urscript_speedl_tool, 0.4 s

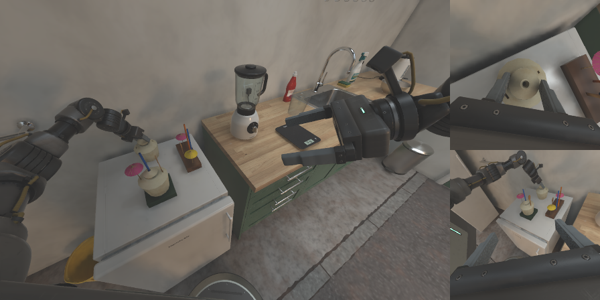R 129 188 227, -82 50 28, 32 0 95, 110. L -436 511 606, 9 87 48, 99 -1 -17, 56. Camera 641, 0 70 72, 100 0 0

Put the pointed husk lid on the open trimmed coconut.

speedl(in_tool([0.000, 0.000, 0.000, 0.00, 0.00, 0.00]), a=5) # right
rq_move(0) # right
speedl(in_tool([-0.009, 0.000, 0.016, 0.00, 0.00, 0.00]), a=5) # left
rq_move(132) # left
